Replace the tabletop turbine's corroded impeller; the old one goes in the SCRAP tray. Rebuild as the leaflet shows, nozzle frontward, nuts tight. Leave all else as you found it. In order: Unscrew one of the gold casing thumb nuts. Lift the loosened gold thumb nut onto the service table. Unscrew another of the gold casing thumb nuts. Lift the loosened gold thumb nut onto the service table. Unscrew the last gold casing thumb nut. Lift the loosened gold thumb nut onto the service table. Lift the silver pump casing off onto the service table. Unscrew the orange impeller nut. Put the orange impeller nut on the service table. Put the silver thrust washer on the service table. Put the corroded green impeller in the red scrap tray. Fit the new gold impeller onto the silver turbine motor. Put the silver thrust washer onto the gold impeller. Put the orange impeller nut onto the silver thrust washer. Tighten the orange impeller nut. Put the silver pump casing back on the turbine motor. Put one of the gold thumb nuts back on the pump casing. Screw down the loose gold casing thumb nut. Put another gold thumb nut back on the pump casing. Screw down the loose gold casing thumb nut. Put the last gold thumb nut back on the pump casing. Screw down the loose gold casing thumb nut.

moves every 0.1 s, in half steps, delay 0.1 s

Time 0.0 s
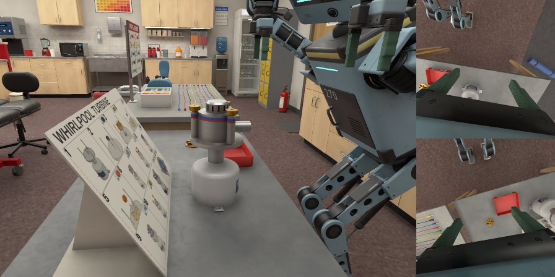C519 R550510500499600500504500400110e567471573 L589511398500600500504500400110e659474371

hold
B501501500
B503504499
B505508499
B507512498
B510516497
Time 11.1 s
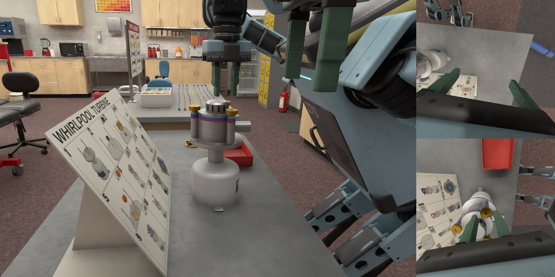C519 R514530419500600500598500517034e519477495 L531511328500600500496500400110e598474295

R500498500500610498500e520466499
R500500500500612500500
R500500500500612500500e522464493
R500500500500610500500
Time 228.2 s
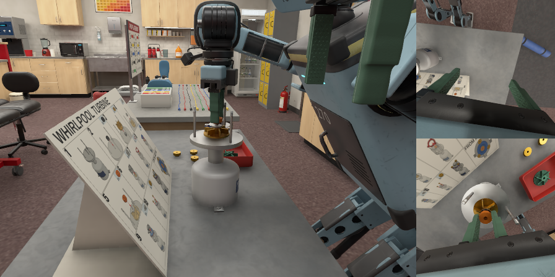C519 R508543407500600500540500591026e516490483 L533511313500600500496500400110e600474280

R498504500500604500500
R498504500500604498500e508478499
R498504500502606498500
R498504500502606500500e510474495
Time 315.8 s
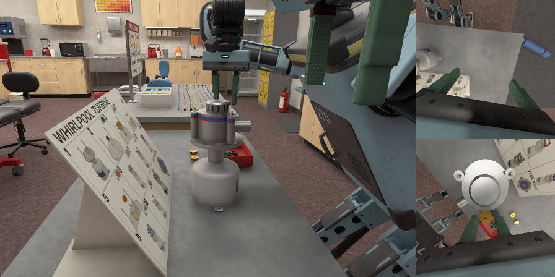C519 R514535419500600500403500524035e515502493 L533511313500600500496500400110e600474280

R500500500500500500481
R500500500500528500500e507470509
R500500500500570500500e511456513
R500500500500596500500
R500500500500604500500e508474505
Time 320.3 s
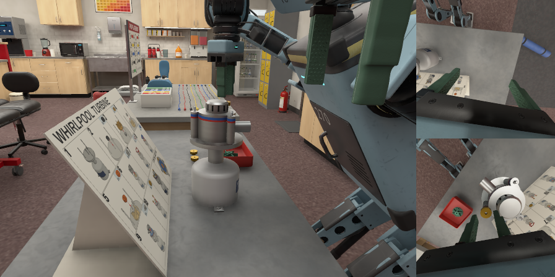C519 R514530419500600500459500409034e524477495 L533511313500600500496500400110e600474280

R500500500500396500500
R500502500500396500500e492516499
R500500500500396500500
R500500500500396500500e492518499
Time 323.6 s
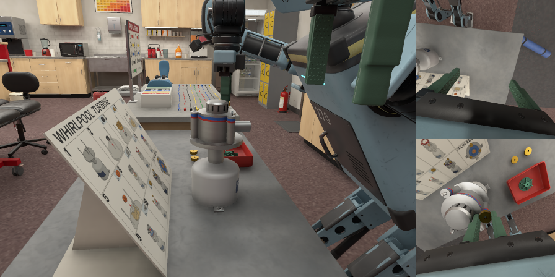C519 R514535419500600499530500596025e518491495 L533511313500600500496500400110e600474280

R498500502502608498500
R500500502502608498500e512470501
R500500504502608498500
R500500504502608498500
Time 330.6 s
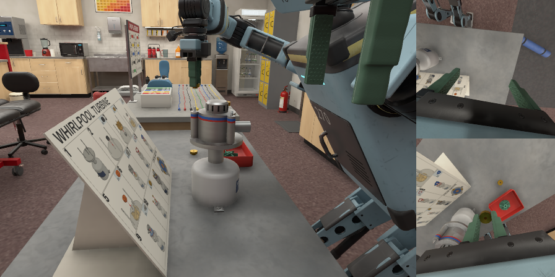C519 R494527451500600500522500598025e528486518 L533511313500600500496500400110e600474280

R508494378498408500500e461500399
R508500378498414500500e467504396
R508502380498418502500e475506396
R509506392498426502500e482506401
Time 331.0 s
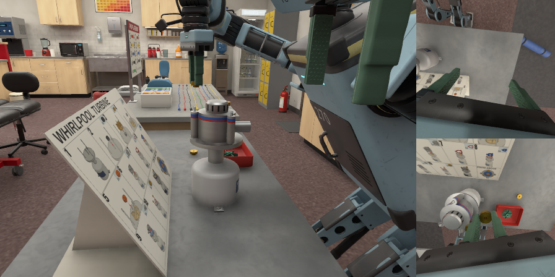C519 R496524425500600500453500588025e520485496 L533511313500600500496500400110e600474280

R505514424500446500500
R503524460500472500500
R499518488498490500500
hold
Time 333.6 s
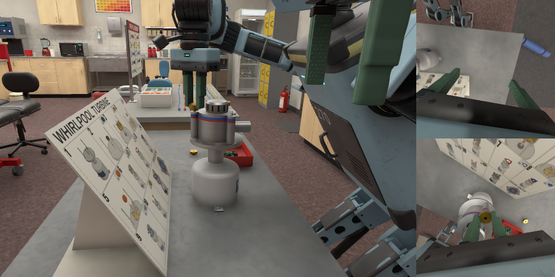C519 R495534405500600500430500571025e516491478 L533511313500600500496500400110e600474280

R500506500502606498500
R500506500502608498500
R500506500500606498500e506484502
R500506500500606498500
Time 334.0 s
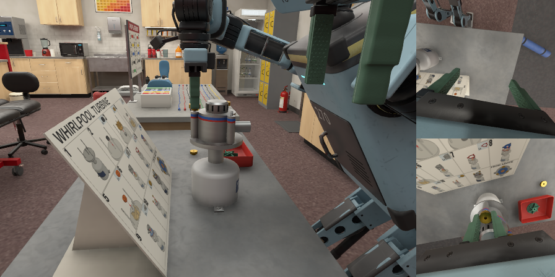C519 R495534406500600500501500600025e517488478 L533511313500600500496500400110e600474280

R500506500502606498500e508480499
R500506500502606498500
R500506500500606498500e508480497
R500506500500606498500
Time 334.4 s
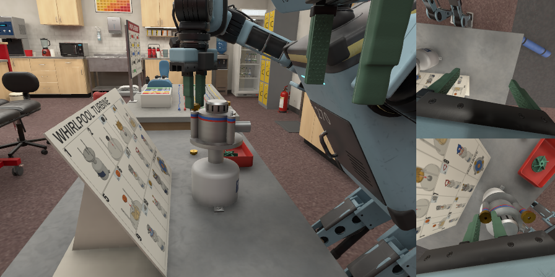C519 R495535406500600500572500569025e519483478 L533511313500600500496500400110e600474280

R500506500502608498500
R498506500502606498500e511478493
R498506500500606498500
R498506500500606498500e512474493
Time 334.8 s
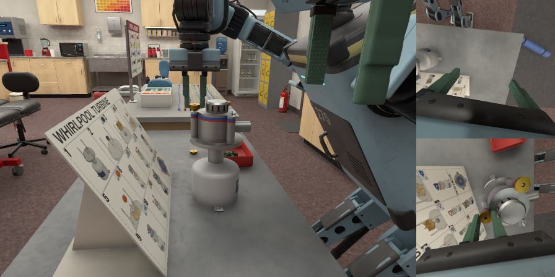C519 R495535406500600500600500497025e521479478 L533511313500600500496500400110e600474280

R498506500500606498500
R498506500502606498500
R498506500502606498500e515476489
R498506500500608500500
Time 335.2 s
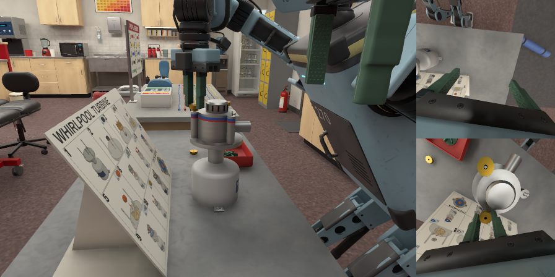C519 R495535406500600500568500427025e524473476 L533511313500600500496500400110e600474280

R498506500500608500500e519472487
R498506500500604500500
R498506500500602500500
R498506500500602498500e508490495
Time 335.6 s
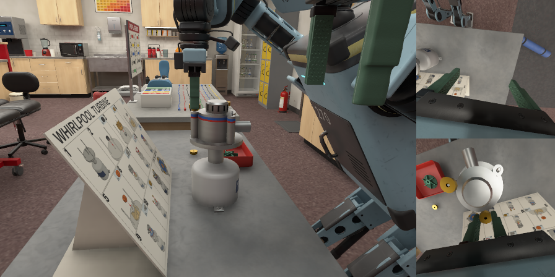C519 R495535406500600500495500400025e528467474 L533511313500600500496500400110e600474280

R498506500500598498500e498502496
R498506500500568500500e494508502
R498506500500528500500
hold
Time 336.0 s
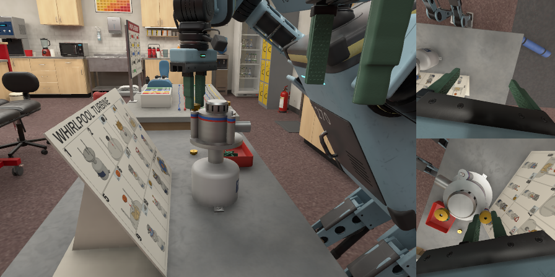C519 R495535406500600500435500424025e528466473 L533511313500600500496500400110e600474280

hold
R500494500500456500510e473538516
R498484500500412500500
R496474502500396500500
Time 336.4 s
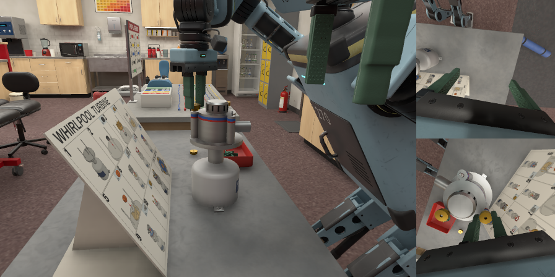C519 R495534405500600500444500417032e526470475 L533511313500600500496500400110e600474280

R500474500500396500500
R502484498500396500500
R500496500500396502500e488522503
R500500500500394502500
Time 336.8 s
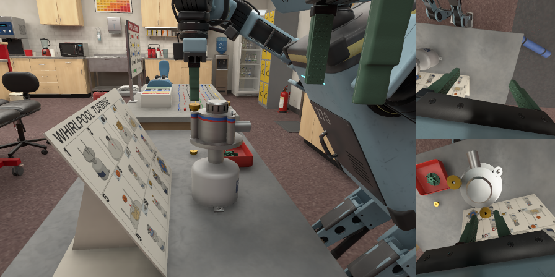C519 R495529405500600500519500402035e522477477 L533511313500600500496500400110e600474280

R500500500500394500500e490520499
R500502500500396500500
R502500500500394500500e494516504
R500500500500396500500e496510500
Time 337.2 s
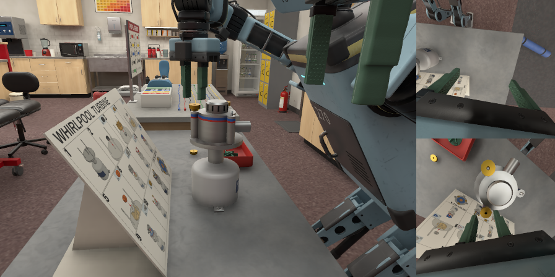C519 R495529405500600500584500445035e520481478 L533511313500600500496500400110e600474280

R500500500500396500500
R500502500500394500500e494516500
R500500500500394500500
R500500500498396502500e492516497
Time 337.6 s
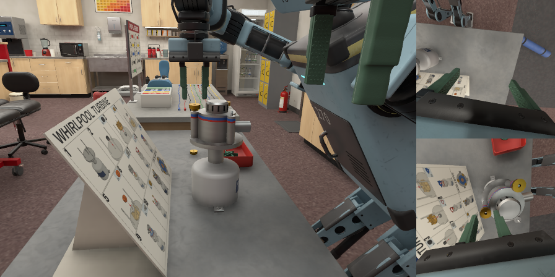C519 R495530406500600500598500521035e518485478 L533511313500600500496500400110e600474280

R500500500498396502500
R500500500500396500500e496514500
R500502500500394500500
R500500500500394502500
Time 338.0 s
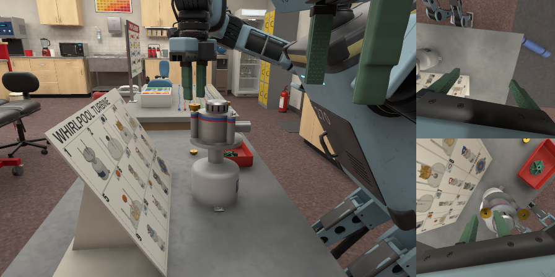C519 R495529406500600500553500585035e517488478 L533511313500600500496500400110e600474280

R500500500500396502500e496514500
R502500500500396500500
R500502500500394500500e496512498
R500510500498394500500
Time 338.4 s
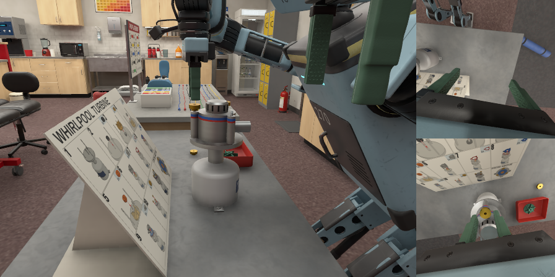C519 R495529406500600500477500597035e516492477 L533511313500600500496500400110e600474280

R500516500498402500500
R500524500500440500500e496514500
R500526498
R500518500
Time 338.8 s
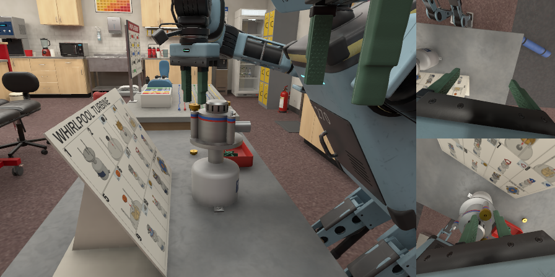C519 R495533406500600500422500562035e515496477 L533511313500600500496500400110e600474280

R500506500500500500500
hold
R500500500
R500500500500508500481
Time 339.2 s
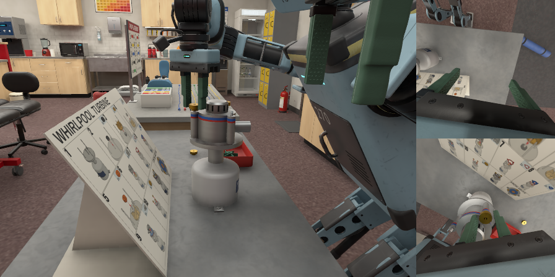C519 R495535405500600500421500561035e514497478 L533511313500600500496500400110e600474280

R500500500500544500500
R500500500500584500500
R500500500500602500500e504486504
R500500500500604500500
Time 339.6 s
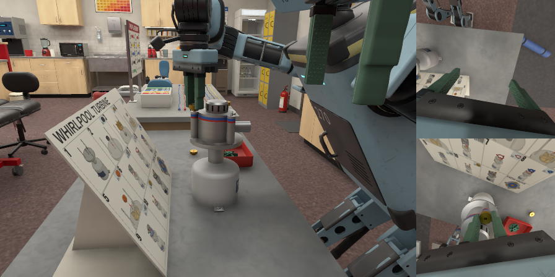C519 R495535405500600500445500584025e515496478 L533511313500600500496500400110e600474280

R500500500502604500500
R500500500500606498500e504486502
R500500500500606498500
R500500500502606498500
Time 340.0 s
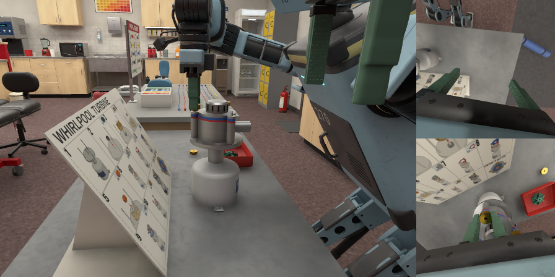C519 R495535406500600500521501598025e515493478 L533511313500600500496500400110e600474280

R500500500502606498500e506482500
R500500500502606498500
R500500500502604498500
R500500500500604498500e506482500
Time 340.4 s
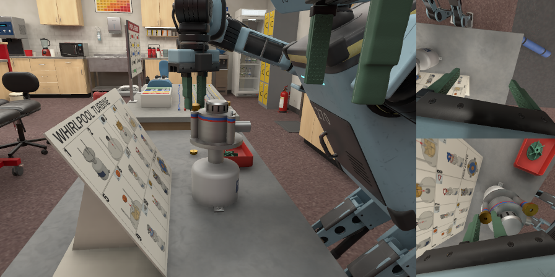C519 R495535406500600500585500553025e516490479 L533511313500600500496500400110e600474280

R500500500500604498500
R500500500500604498500
R500500500500606498500e508478499
R500500500500606498500
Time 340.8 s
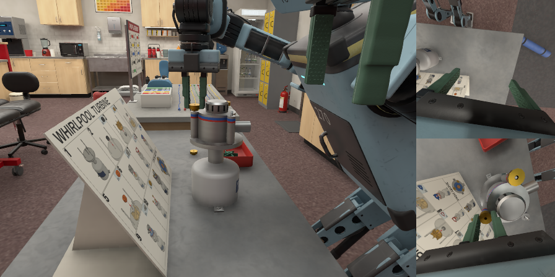C519 R495535406499600500597501477025e518487479 L533511313500600500496500400110e600474280

R500500500500606498500
R500500500500604498500e508480497
R500500500500604498500
R500500500500606498500e512474497
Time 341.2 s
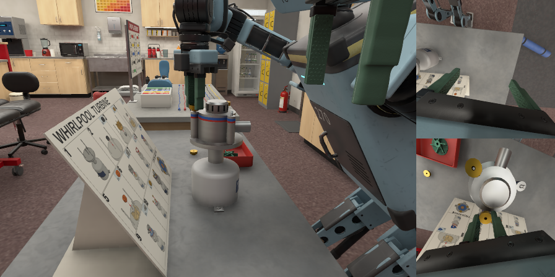C519 R495535406499600500551500414025e520481478 L533511313500600500496500400110e600474280

R500500500500606498500
R500500500500604498500
R500500500500604500500e514474493
R500500500500598500500
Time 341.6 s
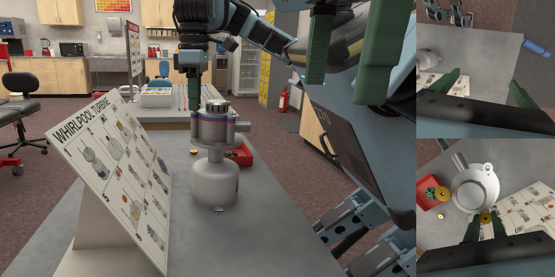C519 R495535406500600500474500403025e522477477 L533511313500600500496500400110e600474280

R500500500500562500500
hold
hold
hold
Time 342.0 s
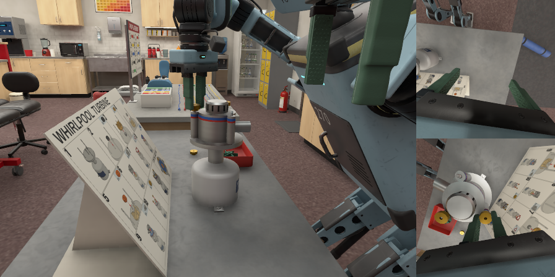C519 R495535405500600500433500426025e524473476 L533511313500600500496500400110e600474280

R500490500500456500510
R500480500500412500500e494510504
R500472500500396500500e494510504
R500476500500394500500e492514501
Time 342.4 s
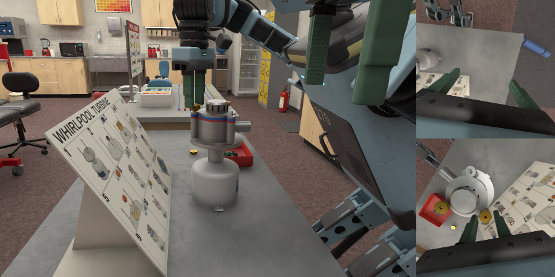C519 R495533405500600500460500408035e523475477 L533511313500600500496500400110e600474280

R500486500500396500500e490520503
R500494500500396500500e490522503
R500500500500396500500
R500500500500396502500e490522503
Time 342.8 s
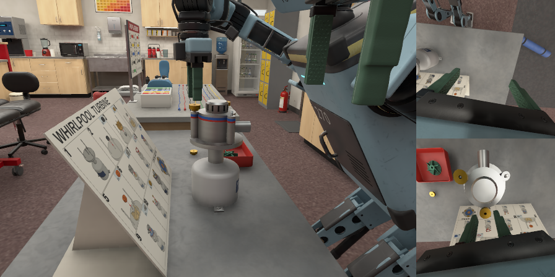C519 R495529405500600500538500408035e521478478 L533511313500600500496500400110e600474280

R500500502500396502500
R500502500500394500500e494516502
R500502500500394500500
R500500500500396500500
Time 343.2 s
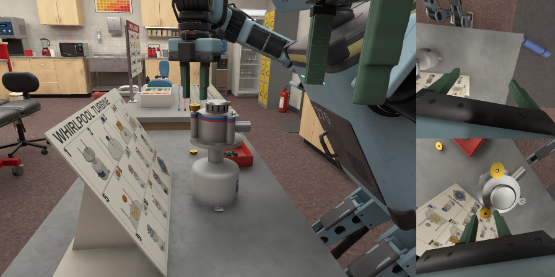C519 R495530406500600500593500463035e519483478 L533511313500600500496500400110e600474280

R500500500500394500500e492522499
R500500500500396502500
R500500500500396502500e496514502
R500500500500394500500
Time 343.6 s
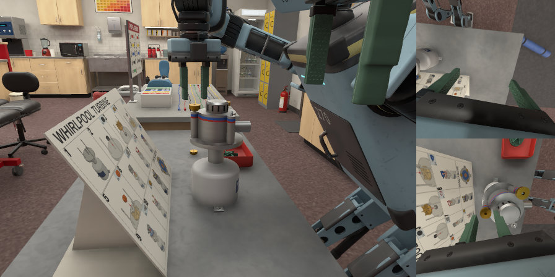C519 R495530406500600500592500540035e517488478 L533511313500600500496500400110e600474280

R500500500500396500500e496514500
R500500498498396500500
R500500500500394500500e496514498
R500500500500394502500
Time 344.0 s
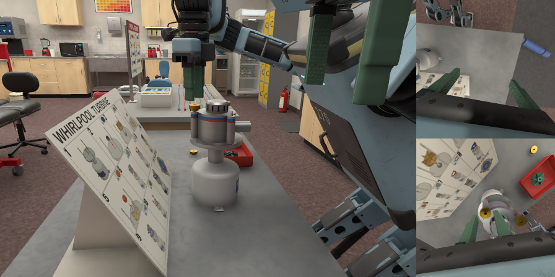C519 R495530406500600500536500593035e516491477 L533511313500600500496500400110e600474280

R500500500498396500500e496512498
R500502500500396500500e502492500
R500510500500396502500e502492502
R500516500498402502500e498508506
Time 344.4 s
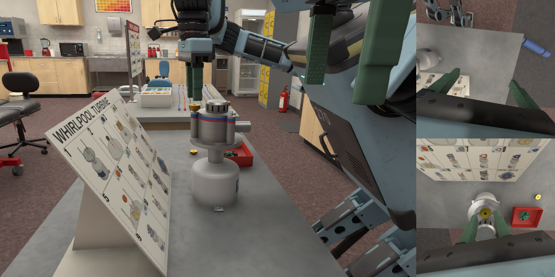C519 R495530406500600500458500591035e516492477 L533511313500600500496500400110e600474280

R500524500498438500500
R498526500500480500500
R500518500
hold
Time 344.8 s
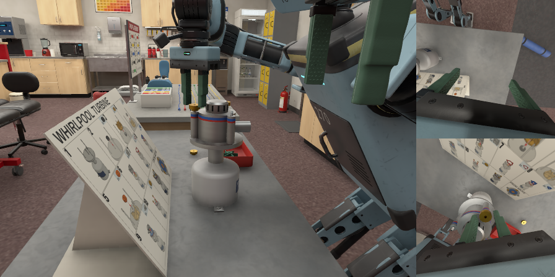C519 R495534406500600500421500561035e515495478 L533511313500600500496500400110e600474280

hold
hold
R498500500500544500481
R500500500500588500500e502490500
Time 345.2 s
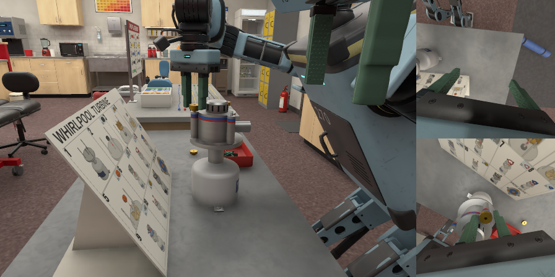C519 R495535405500600500421500562035e515495478 L533511313500600500496500400110e600474280

R500500500500604498500
R500500500500604498500e504484500
R500500500502606500500
R500500500502606500500
